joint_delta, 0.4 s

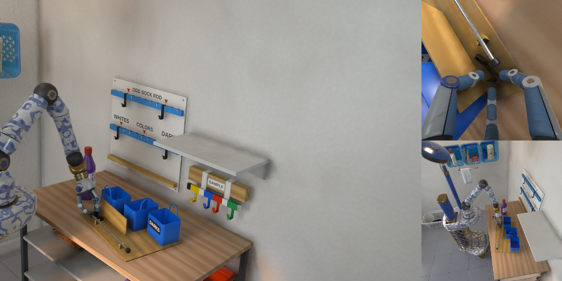R joints -13 42 -12 125 -64 25 -34, 444 -112 837, 8 -50 -86, -14 85 -50, 33, tips 0 -24 147, 21 12 147, -21 12 147. Torso joints 567. Base. Camera -629 -1523 1759, 77 57 -30, 62 -78 11

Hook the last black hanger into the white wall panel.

R496515488498484485517501t500500500i500500500m500500500 B500500500
